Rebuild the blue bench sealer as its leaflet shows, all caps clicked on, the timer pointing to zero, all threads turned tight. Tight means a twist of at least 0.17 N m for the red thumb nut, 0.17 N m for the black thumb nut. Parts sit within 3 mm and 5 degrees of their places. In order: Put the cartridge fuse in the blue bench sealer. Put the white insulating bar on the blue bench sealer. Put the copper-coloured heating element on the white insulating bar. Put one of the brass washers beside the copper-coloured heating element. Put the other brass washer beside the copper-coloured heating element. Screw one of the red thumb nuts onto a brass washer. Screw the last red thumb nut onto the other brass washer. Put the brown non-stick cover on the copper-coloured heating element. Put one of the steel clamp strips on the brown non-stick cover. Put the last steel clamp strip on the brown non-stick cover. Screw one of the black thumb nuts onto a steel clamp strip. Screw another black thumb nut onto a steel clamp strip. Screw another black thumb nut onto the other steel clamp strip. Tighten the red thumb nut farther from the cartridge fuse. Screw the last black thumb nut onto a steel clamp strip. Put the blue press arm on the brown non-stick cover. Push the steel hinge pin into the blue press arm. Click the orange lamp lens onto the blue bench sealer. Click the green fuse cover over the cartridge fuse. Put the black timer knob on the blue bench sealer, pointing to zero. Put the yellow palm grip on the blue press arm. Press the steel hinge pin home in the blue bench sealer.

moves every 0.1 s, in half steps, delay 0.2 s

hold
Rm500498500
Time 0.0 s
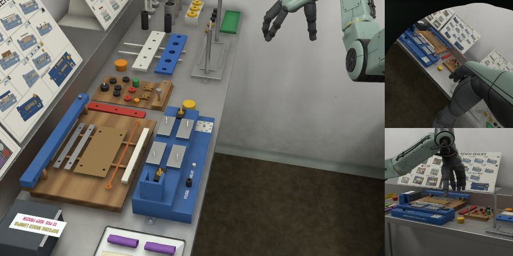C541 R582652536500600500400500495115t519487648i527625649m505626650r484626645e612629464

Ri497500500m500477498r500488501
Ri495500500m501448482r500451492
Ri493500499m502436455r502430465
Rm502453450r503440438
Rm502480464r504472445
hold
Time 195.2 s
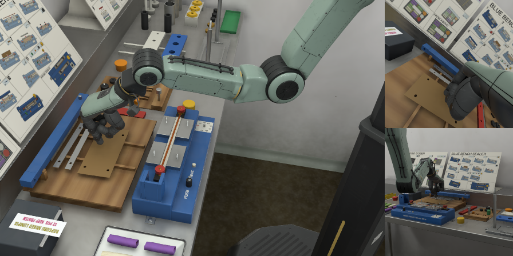C541 R448692458498600500401498515000t527553607i523566651m508552598r486549580e563650472

Rt498468501i507520496m502540510
Rt500488497i504509497m501518500
Rt500495499i502503499m501510500
Rt500497499
hold
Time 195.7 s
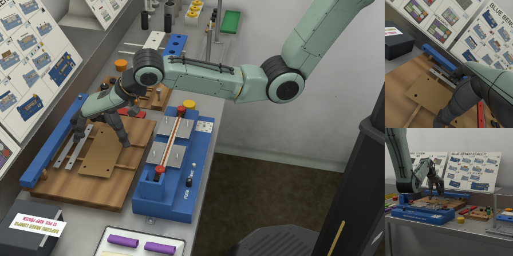C541 R448692458498600500401498515112t520490648i530624650m508619650r486549580e563650472

Rt500502501i500495501m500498500
Rt500505502i500492501m500494500
Rt500508501i500490501m500491500
Rt500510501i500490500m500490500
Rt500510500i500490500m500489500
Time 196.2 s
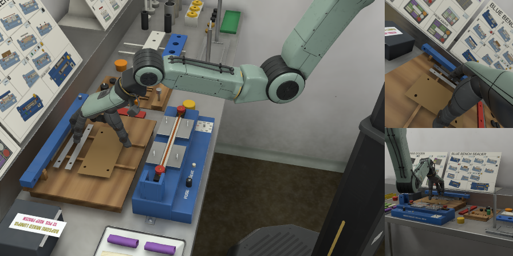C541 R448692458498600500401498515113t520489648i530620650m508623650r486549580e563650472

Ri500490500m500489500
Rt500504499i500496500m500490500
Rt500503498i500496500m500495500
Rt500506500i500497500m500497500
Rt499500500i501500500
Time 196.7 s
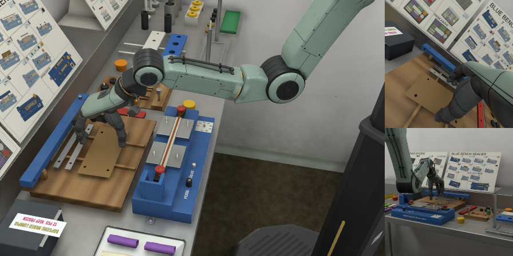C541 R448692458498600500401498515085t520502649i530605650m508606650r486549580e563650472

Rt500504501i500497500m500496500r500500498
Rt500502500i500499500m500499500r500499500
Rr500500501
Rr500500501
Rt500498500i500501500
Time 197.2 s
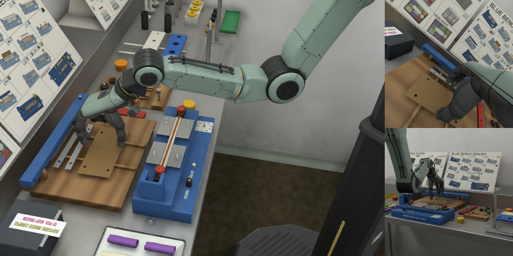C541 R448692458498600500401498515076t520507649i531602650m508601650r486548579e563650472

Rt500503500i500498500m500498500r500500499
Rt500500499i500500499m500501500r501500500
Rt500499500i500501500m500501500r501500500
Rt500501500i500501500r500500501
Rr499500500
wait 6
R500502500
R502512500500502500500
R506520497
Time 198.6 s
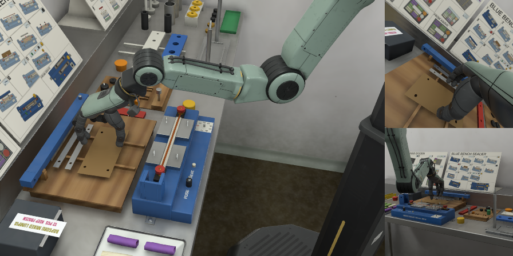C541 R448692458498600500401498515074t520510649i531602650m508603650r486548580e563650472

R506522497
R502518500
R500516500
R500516502
hold
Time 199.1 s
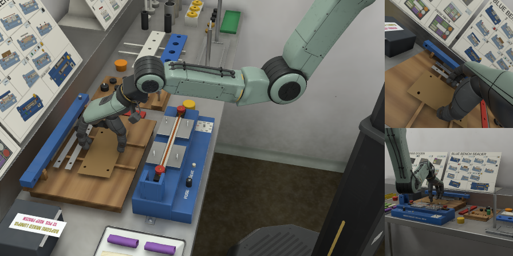C541 R449697457498600500401498516074t520510649i531602650m508603650r486548580e564651472

hold
Ri500499500m500498500
R500502500t499504500i500495500m500495500
hold
Ri500495500m500495500
Rt500504500i500495500m500495500
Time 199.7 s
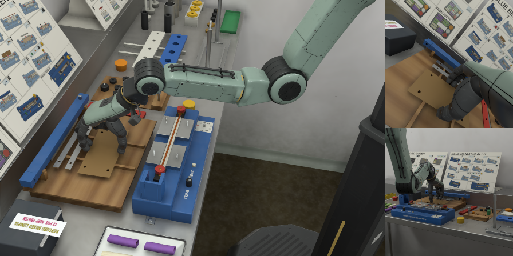C541 R449698457499600500401499516073t520510649i531601650m508601650r486548580e565651472

Rt500504500i500495500m500499500
Ri500495500
Rt500504500i500501500
R502504500t500505500
hold
Rt500505500
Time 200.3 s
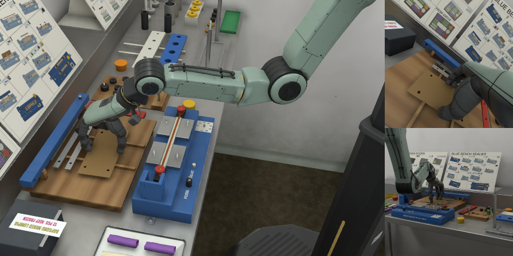C541 R449698457498600500401498516067t520512649i531596650m508599650r486548580e565651472

Rt500505500m500499500
Rt500505500
Rt500505500
hold
hold
Rt500504500
Rt500505500
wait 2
Rt500499500
Rt500504499i500498499m500497499r500500499
Rt501509499i500495500m500495499r500500497
Rt501514499i500493500m500493499r500500496
Rt501514499
Rr500500497
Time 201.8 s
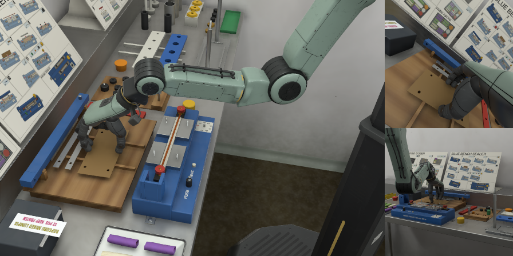C541 R449698457499600500401499516063t519516649i531597650m508600650r486548578e565651472

Ri499494499r500500497
Rr500500497
Rr500501497
Rr500501497
hold
Rr500501497
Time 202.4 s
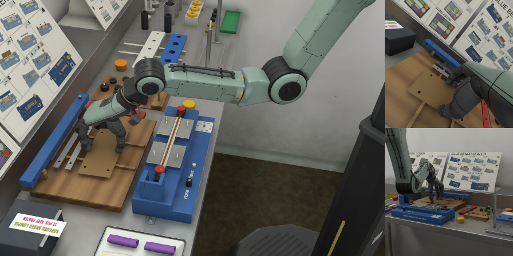C541 R449698457499600500401499516063t519516649i531596650m508600650r486549572e565651472

R500498500
R500494500
R500486500r500502498
R500482500
R500486500
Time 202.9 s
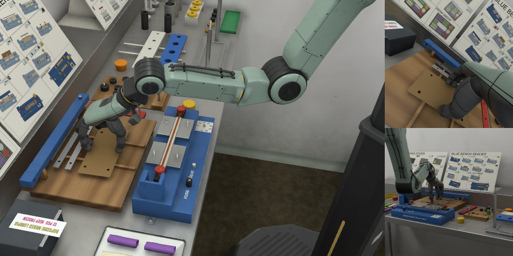C541 R449698457499600500401499516063t519516649i531596650m508600650r486550569e565651472

hold
hold
hold
R512488503
R529474505
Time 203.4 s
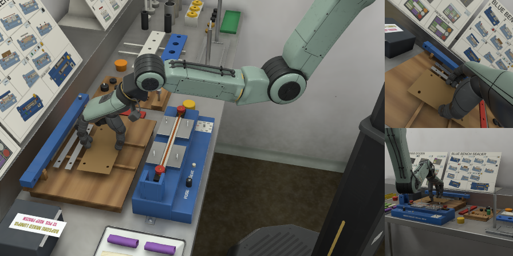C541 R449695457498600500401498516063t519516649i531596650m508600650r486552567e564651472

R547466509
R564464511500502498500
R580470513
R590476514500502498500
R594484515
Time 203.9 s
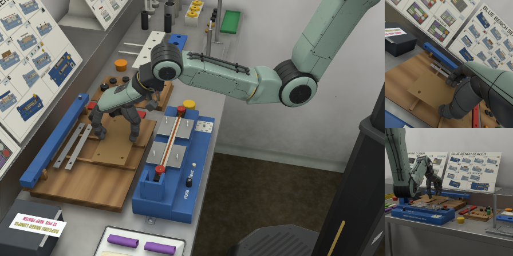C541 R461688459498600500401498517063t519516649i531596650m508600650r486552567e572654474

R597490517500502498500
R590496516
R580502513500502498500
R562506511
R545508507
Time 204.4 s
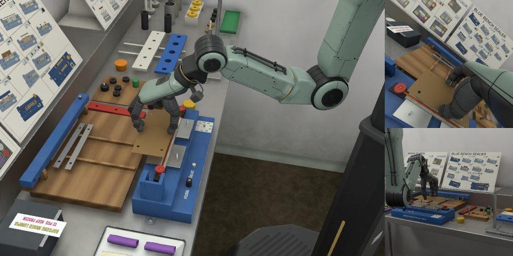C541 R484684463498600500402498518063t519516649i531596650m508600650r486552567e594658478

R523504503
R506502501
hold
hold
R500504500
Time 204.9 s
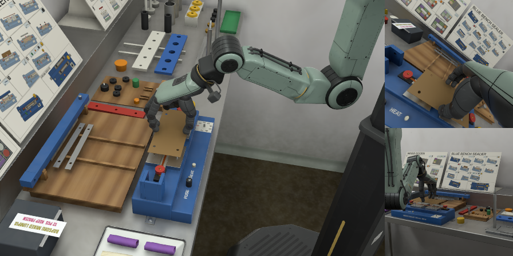C541 R494685464499600500402499519063t519516649i531596650m508600650r486552567e604659480

R500510502
R500512502
R500512500
R498508500
R498506500
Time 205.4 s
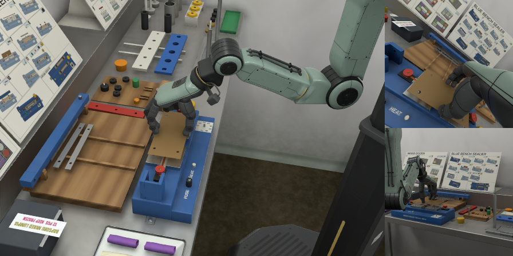C541 R494687465499600500402499519063t519516649i531596650m508600650r486552567e605659480

hold
R500500498
R502500498
hold
R504500500
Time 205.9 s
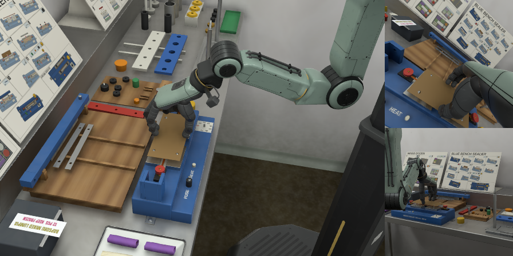C541 R494689464499600500402499519063t519516649i531596650m508600650r486552567e605659480

R502500502
hold
R500500504
R498500502
hold
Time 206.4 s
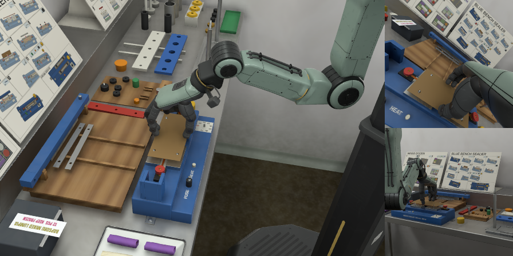C541 R494689464499600500402499519063t520516649i531597650m508600650r486552567e606659480

R498500500
R498502500
hold
R502500500
hold
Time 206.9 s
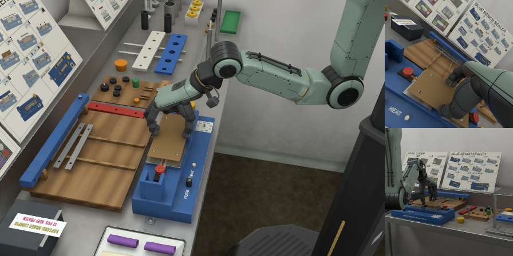C541 R494689465499600500402499519063t519516649i531597650m508600650r486552567e605659480

hold
hold
R500506500
R500512500
R500514500
R500514500
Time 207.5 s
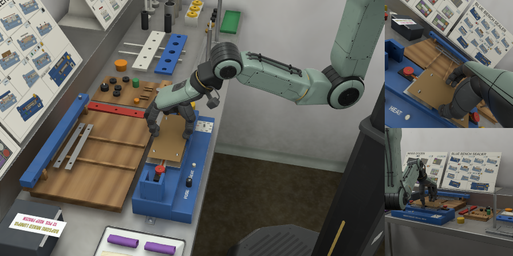C541 R494690465499600500402499519063t519516649i531597650m508600650r486552567e606659480

hold
R502502500
hold
R500500500
hold
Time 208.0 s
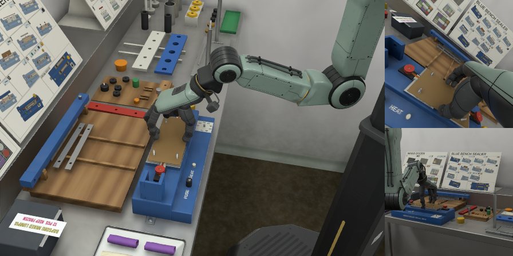C541 R494692465499600500402499519063t519516649i531597650m508600650r486552567e607659480

Rt501509499i500496500m500495499r500499503
Rt500501500i500501500m500499500r500498506
Rt500495500i500505500m500502500r500497510
Rt500494500i500506500r500499507
Rt500493500m500502500r500499506
Rt500497500i500501500r500499504
hold
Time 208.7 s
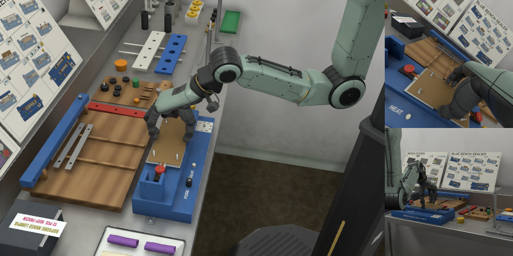C541 R494692465499600500402499519069t519513649i531601650m508601650r486549576e607659480

R500498500
R500486500
R500474502
R501472508
R501474512
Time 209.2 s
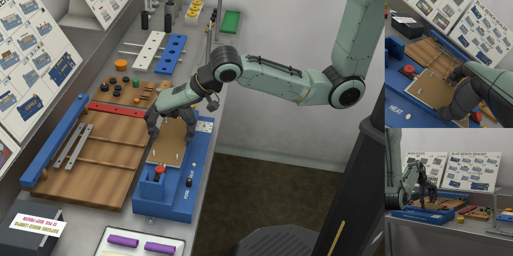C541 R494691465499600500402499519073t519510649i531602650m508602650r486548580e606659480

R501484510
hold
hold
hold
R483500496t500503500i500497500m500496500
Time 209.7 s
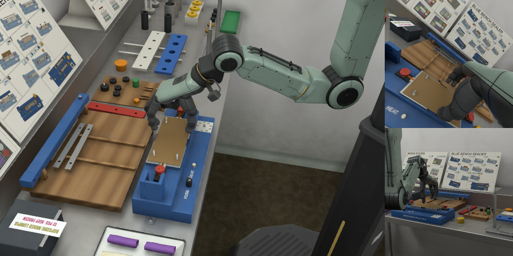C541 R495686467499600500402499519073t519510649i531602650m508602650r486548580e605659480

R461502494t500507500i500493500m500493500
R441504495t500510500i500491500m500490500
R425508493t500511500i500489500m500489500
R412510490500498500500t500510500i500489500m500489500
R406512489t500510500i500489500m500489500
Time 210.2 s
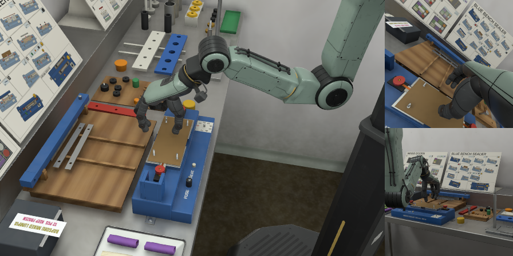C541 R485687466499600500402499519057t519518649i531594650m508594650r486548580e598659478

R404512489500498500500t500510500i500494500m500494500
R404514491t500509500i500494500m500494500
R404514491500498502500t500503500i500496500
R404512489i500498500m500499500
R410510490500498502500t500505499i500497499m500497499r500500498
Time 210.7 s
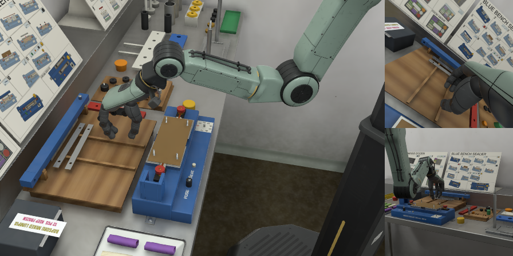C541 R459691463501600500401501517030t520532649i531581650m508581650r486548580e574654475

R420508491t500502500i500499500m500499500r501500500
R439506493m500499500
R457502495r500500501
R478500499
hold
